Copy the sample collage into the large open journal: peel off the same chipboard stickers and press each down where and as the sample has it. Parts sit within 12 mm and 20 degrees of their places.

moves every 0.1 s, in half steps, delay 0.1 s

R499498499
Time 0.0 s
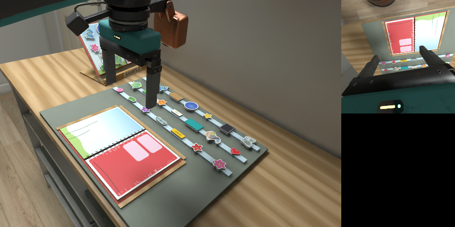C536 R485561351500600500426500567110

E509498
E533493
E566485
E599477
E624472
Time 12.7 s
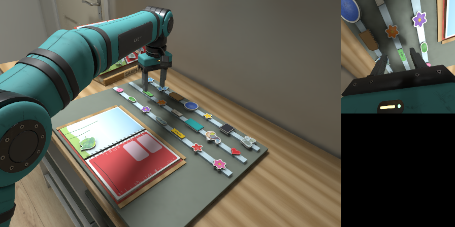C536 R497607442500600500419499442062

R535520553
R520512527502496501500
hold
hold
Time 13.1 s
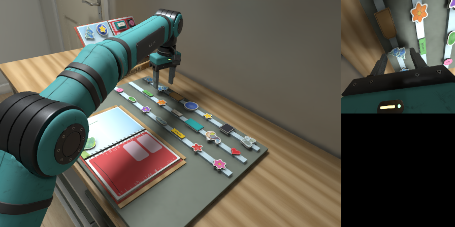C536 R503611452499600500421500438062

hold
hold
hold
R501514496500500497500
R501528496
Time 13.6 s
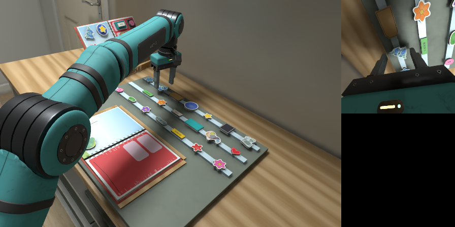C536 R503611452499600500421500438062

R501526496
hold
hold
hold
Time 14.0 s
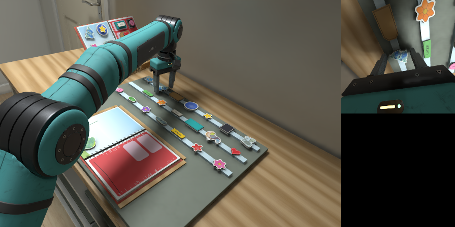C536 R504616452500600500421500438062

R501496498500500500460
R501496498500500500460
R500498497500500500460
R500498497500500500490
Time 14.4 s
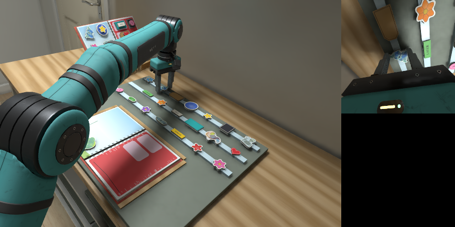C536 R504616452501600500421500438048

R500492497500500500490
R500482497500500500490
R498470493
R491462485
R479460469
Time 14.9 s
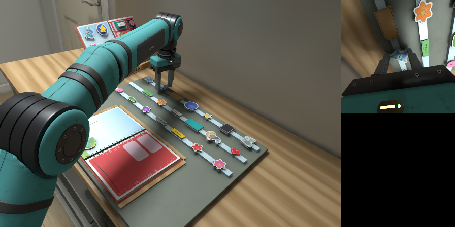C536 R503613451500600500421500438048

R463464449
R445472427
R432482411
R424492399
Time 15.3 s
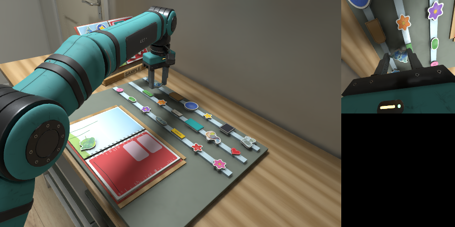C536 R494607440501600500421501438048

R422496395
R420498394
R420498393
R422502398
